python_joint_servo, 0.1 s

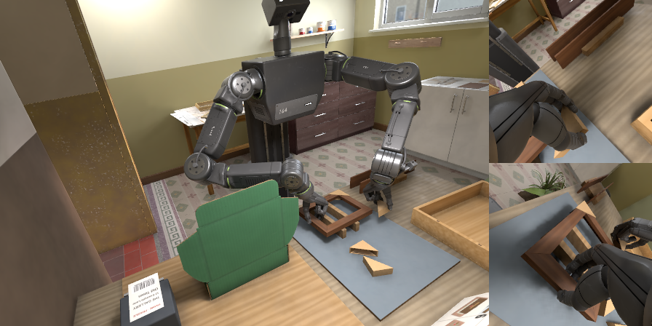R joints 16 46 -45 117 -125 67 134, 373 -139 877, 16 -17 -97, 0 98 -17, 18, tips 13 24 104, 20 54 105, 5 55 105, -9 36 47, -18 35 43. L joints 86 8 -127 76 107 -75 -127, 463 84 891, 31 15 -94, 93 -25 27, 30, tips 12 -15 105, 20 -58 105, 5 -57 105, -8 -34 54, -17 -33 49. Torso joints 832. Base. Camera 909 -593 1442, -83 36 -43, 46 88 -13
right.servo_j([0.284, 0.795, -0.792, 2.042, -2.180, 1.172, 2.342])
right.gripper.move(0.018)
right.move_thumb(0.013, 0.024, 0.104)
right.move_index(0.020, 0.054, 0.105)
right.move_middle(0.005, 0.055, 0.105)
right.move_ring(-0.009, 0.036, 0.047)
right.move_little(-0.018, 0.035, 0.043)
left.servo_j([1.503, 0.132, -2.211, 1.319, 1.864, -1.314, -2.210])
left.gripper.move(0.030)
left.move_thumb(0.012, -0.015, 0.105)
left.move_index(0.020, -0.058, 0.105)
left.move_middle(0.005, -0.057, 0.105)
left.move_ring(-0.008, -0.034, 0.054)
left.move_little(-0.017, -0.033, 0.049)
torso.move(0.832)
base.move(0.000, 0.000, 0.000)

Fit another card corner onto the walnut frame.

right.servo_j([0.283, 0.795, -0.791, 2.042, -2.177, 1.171, 2.342])
right.gripper.move(0.003)
right.move_thumb(0.016, 0.048, 0.095)
right.move_index(0.018, 0.041, 0.100)
right.move_middle(0.004, 0.043, 0.100)
right.move_ring(-0.009, 0.036, 0.046)
right.move_little(-0.018, 0.034, 0.044)
left.servo_j([1.502, 0.111, -2.221, 1.319, 1.853, -1.313, -2.160])
left.gripper.move(0.027)
left.move_thumb(0.012, -0.018, 0.105)
left.move_index(0.020, -0.058, 0.106)
left.move_middle(0.005, -0.057, 0.106)
left.move_ring(-0.008, -0.033, 0.054)
